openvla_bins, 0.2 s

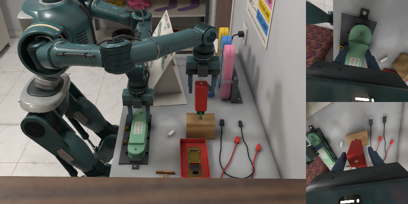R 169 -43 1191, 4 82 58, 99 3 -10, 65. L -51 61 1311, 3 82 58, 100 0 -6, 52. Base. Camera 1638, -3 -82 -58

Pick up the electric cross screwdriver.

129 140 137 128 128 128 150 128 132 131 128 128 128 97 128 128 128
